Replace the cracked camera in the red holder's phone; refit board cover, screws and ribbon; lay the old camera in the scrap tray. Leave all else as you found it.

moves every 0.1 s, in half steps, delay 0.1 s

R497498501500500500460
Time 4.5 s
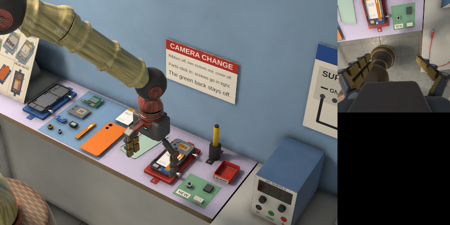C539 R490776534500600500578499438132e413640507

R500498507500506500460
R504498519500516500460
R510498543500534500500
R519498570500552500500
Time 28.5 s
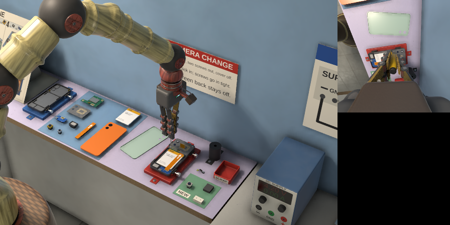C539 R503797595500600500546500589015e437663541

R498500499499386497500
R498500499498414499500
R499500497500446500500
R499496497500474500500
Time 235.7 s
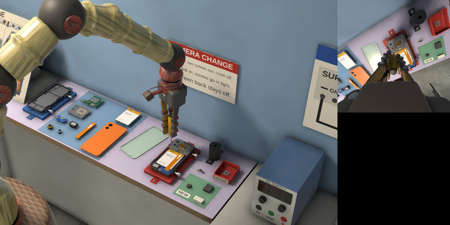C539 R503797595501600500522500403015e437664542

R497502498500620500500
R497502498500618500500
R497502498502618501500
R497502498502620501500
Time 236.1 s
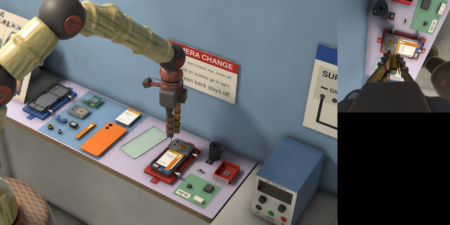C539 R503797595500600500441500419015e437664542

R496502499500620500500
R496502499500614500500
R496502499503586499500
R497502498503556499500
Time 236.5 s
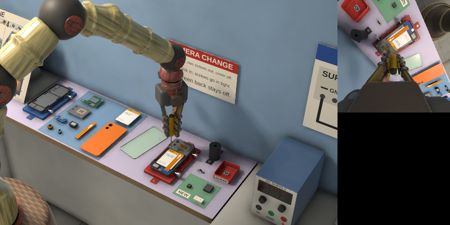C539 R503797595500600499404500472015e437664541

R497498501501528498500
R497494501500502500500
R498492499500454500500
R499492497500408500500
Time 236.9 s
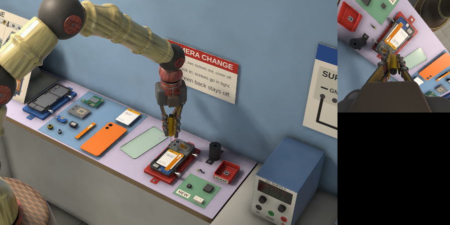C539 R503797595501600500408500461015e437664541

R499494497500386500500
R499496497500380500500
R498498499500380500500
R498498499500380500500
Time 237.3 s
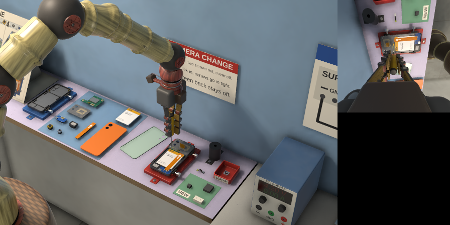C539 R503796595501600500460500408015e437664541

R498496499500380500500
R498496499500380500500
R498496499500380500500
R498498499500380500500
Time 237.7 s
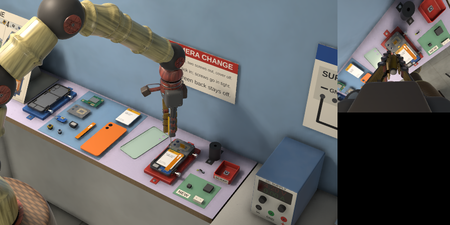C539 R503796595501600500546500411015e437664541

R498496499500380500500
R498496499500380500500
R498496499500380500500
R498498499501380498500
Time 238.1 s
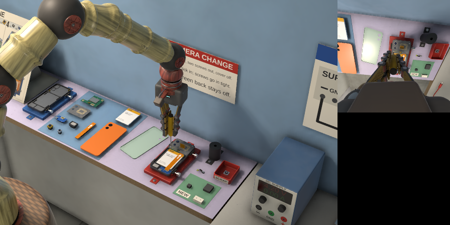C539 R503796595500600500599500490015e437664541

R498496499501380498500
R498496499498380499500
R498496499498380499500
R497498501500380500500
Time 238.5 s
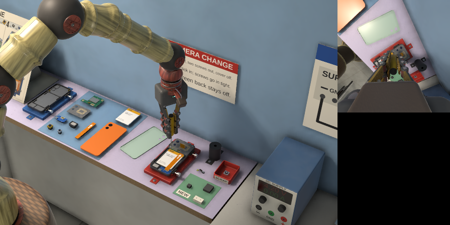C539 R503796595501600500579500562015e437664541

R497496498500380500500
R498496496500380500500
R497496498500380500500
R498498499500388500500
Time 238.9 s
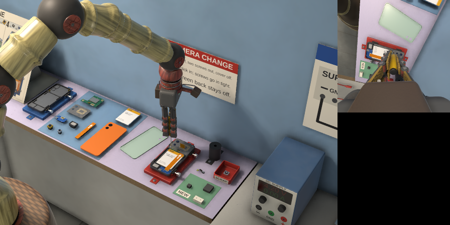C539 R503796595501600500502500600015e436664541

R498502499500430500500
R498506499502474501500
hold
hold
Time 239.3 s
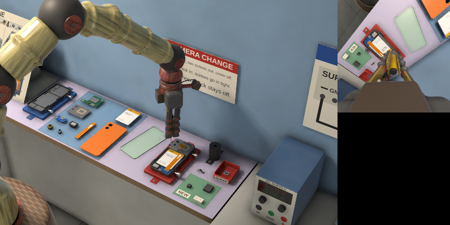C539 R503797595500600500471500596015e437664541

R498500499500548500500
R498500499500594500500
R498500499500616500500
R498500499500618500500
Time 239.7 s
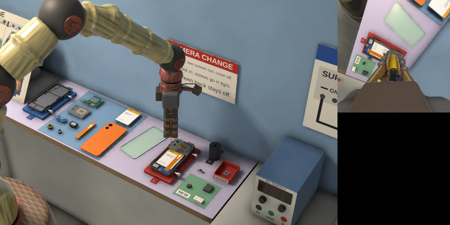C539 R503797595501600500534500594015e437664541

R498500499500618500500
R498500499500618500500
R499500497500620500500
R499500497500620500500
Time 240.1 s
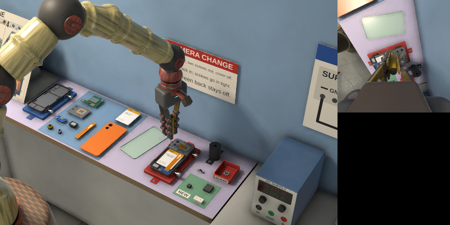C539 R503797595501600500589499545015e437664542

R499500497500618500500
R499500497500618500500
R499500497500618500500
R499500497501620498500
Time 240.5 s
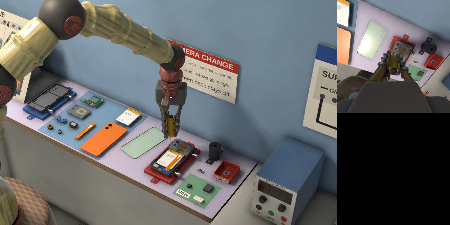C539 R503797595501600499593499463015e437665542

R499500497501620498500
R499500497500618500500
R499500497502618501500
R498500496500620500500
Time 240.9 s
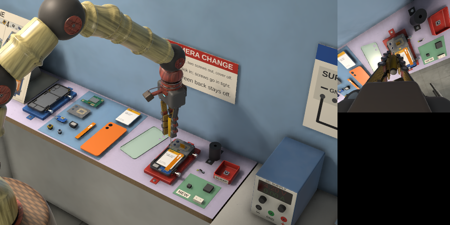C539 R503797595500600500522500402015e437665542

R497500498501620498500
R497500498501618498500
R498500499500618500500
R498500499500618500500
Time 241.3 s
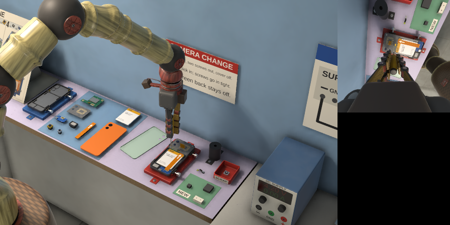C539 R503797595500600500441500419015e437665541

R498500499500618500500
R497500498501614498500
R498500499501588498500
R498500499500556500500
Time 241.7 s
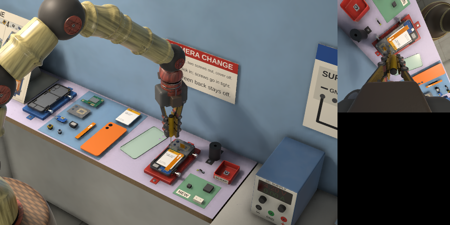C539 R503797595501600500404501473015e437664541

R498496499500528500500
R498492499500502500500
R499490497501454498500
R499492497500408500500
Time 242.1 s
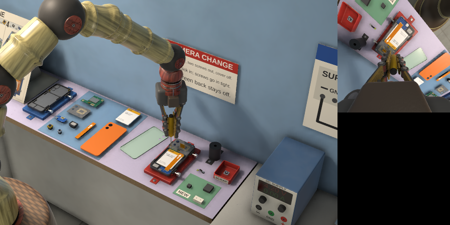C539 R503797595501600500404501470015e437664541

R498494496500384500500
R498496499500380500500
R500496500500380500500
R500498500500380500500
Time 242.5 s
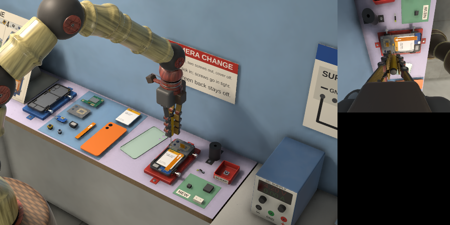C539 R503796595501600500460500408015e437664541

R498498499500380500500
R498496499500380500500
R498496499500380500500
R498496499500380500500
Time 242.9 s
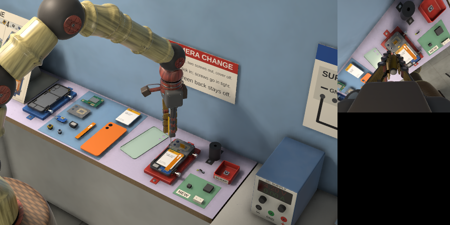C539 R503797595500600500555500417015e437664541

R498498499500380500500
R498496499500380500500
R498496499500380500500
R498496499501380498500
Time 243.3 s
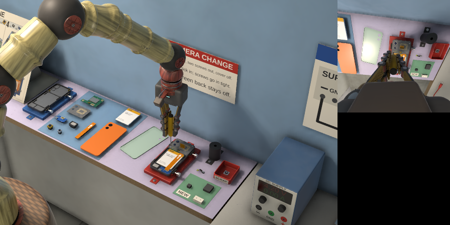C539 R503797595500600500598500479015e437664541

R498496499501380498500
R498496499500380500500
R498496499500380500500
R498498499500380500500
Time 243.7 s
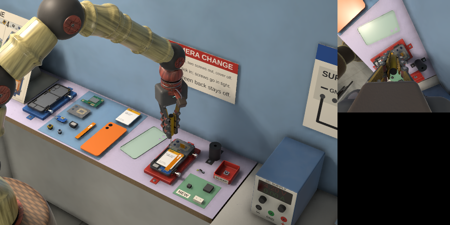C539 R503796595500600500571500570015e437664541

R497498498501380498500
R497496498501380498500
R497496498501380498500
R497498498500388500500
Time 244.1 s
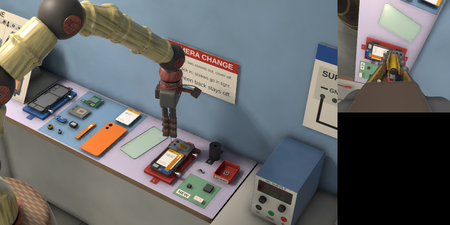C539 R503796595501600501502499600015e436664541

R498502499500430500500
R498504499500474500500
R498504499
hold
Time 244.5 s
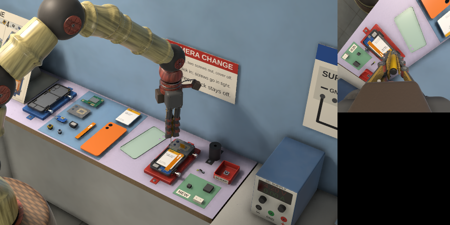C539 R503797595500600500471500596015e437664541

R498502499500500500500
hold
hold
hold
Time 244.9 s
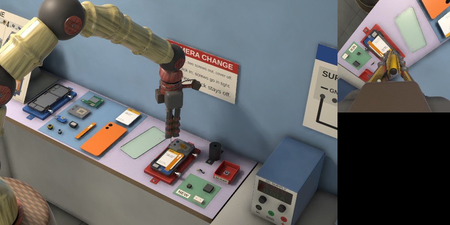C539 R503797595500600500471500596015e437665541

R498502499500548500500
R498504499500596500500
R498504499500616500500
R498504499501618498500
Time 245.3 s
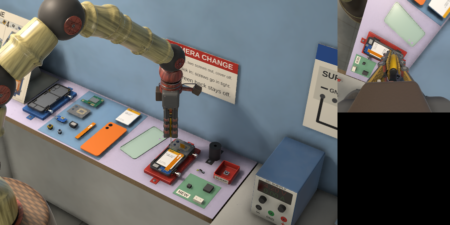C539 R503797595501600500524500597015e437665542

R499504497500620500500
R499504497502620501500
R499504497502618501500
R499504497500618500500
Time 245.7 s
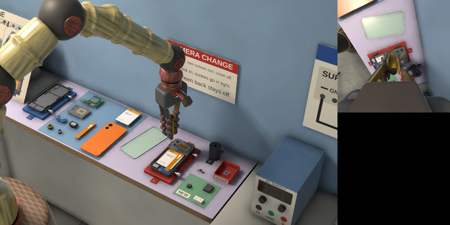C539 R503797595501600500589499545015e437665542

R498504499500618500500
R498504499500620500500
R499504497501620498500
R499504497503618499500
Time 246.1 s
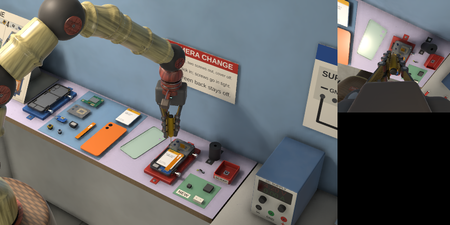C539 R503797595501600499593499462015e437665542

R499504497503618499500
R499504497500620500500
R498504499500620500500
R497504498501618498500
